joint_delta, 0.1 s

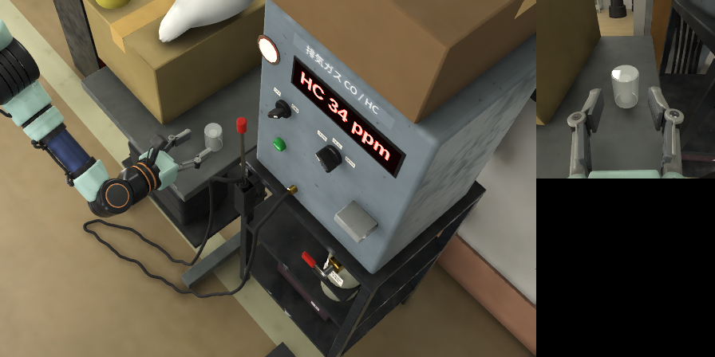R joints 80 8 46 81 -79 55, 277 -283 637, 97 10 -24, 11 -99 0, 54. Torso joints 204. Base. Camera -138 -921 1794, 36 35 -86, 76 -65 5

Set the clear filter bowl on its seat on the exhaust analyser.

R468522445525533470500
